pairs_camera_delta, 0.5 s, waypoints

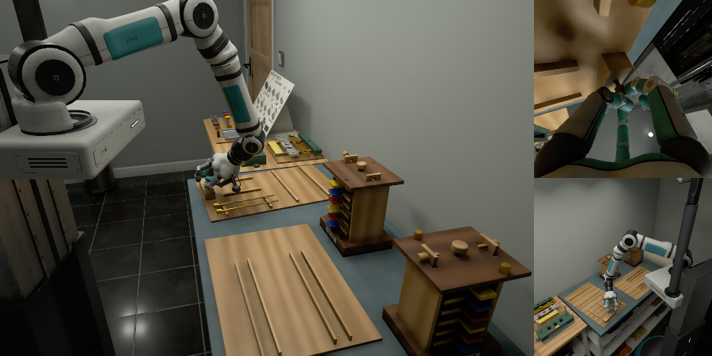R -205 16 1309, -65 53 55, -66 -74 -7, 37, tips 0 11 130, 14 -2 143, 20 28 146, -21 28 147, -13 -2 143. Base. Camera 647, -1 -90 -44

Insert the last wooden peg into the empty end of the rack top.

position x=+19 y=-27 z=-42 rotation rx=-6.4 ry=+9.7 rz=+8.2 thumb thumb_x=+0 thumb_y=+0 thumb_z=+0 index index_x=-14 index_y=+1 index_z=-8 middle middle_x=+0 middle_y=+0 middle_z=+1 ring ring_x=+0 ring_y=+0 ring_z=+0 little little_x=+13 little_y=+1 little_z=-8 | base forward=+0 left=+0 turn_left=+0.0
